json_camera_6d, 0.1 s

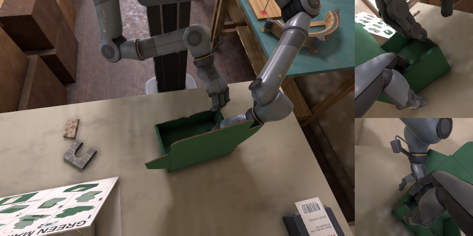R 134 -65 713, 6 57 82, 47 71 -53, 40, tips 17 18 123, 26 75 124, 6 74 127, -15 75 121. L 172 61 751, -6 47 88, 96 -21 17, 52, tips 17 -13 124, 27 -81 125, 6 -81 124, -16 -81 121. Base. Camera 1520, 1 -46 -89
{"right": {"position": [0.134, -0.065, 0.713], "rotation": [0.880, -0.417, 0.227, 0.471, 0.709, -0.525], "gripper": 0.040, "thumb": [0.017, 0.018, 0.123], "index": [0.026, 0.075, 0.124], "middle": [0.006, 0.074, 0.127], "ring": [-0.015, 0.075, 0.121]}, "left": {"position": [0.172, 0.061, 0.751], "rotation": [-0.263, -0.860, 0.437, 0.963, -0.206, 0.174], "gripper": 0.052, "thumb": [0.017, -0.013, 0.124], "index": [0.027, -0.081, 0.125], "middle": [0.006, -0.081, 0.124], "ring": [-0.016, -0.081, 0.121]}, "base": [0.000, 0.000, 0.000]}

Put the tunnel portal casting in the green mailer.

{"right": {"position": [0.092, -0.066, 0.694], "rotation": [0.849, -0.462, 0.255, 0.525, 0.693, -0.495], "gripper": 0.040, "thumb": [0.017, 0.018, 0.123], "index": [0.026, 0.075, 0.124], "middle": [0.006, 0.075, 0.124], "ring": [-0.015, 0.074, 0.120]}, "left": {"position": [0.172, 0.044, 0.720], "rotation": [-0.263, -0.860, 0.439, 0.963, -0.206, 0.174], "gripper": 0.052, "thumb": [0.017, -0.012, 0.124], "index": [0.026, -0.081, 0.125], "middle": [0.006, -0.081, 0.124], "ring": [-0.015, -0.081, 0.121]}, "base": [0.000, 0.000, 0.000]}
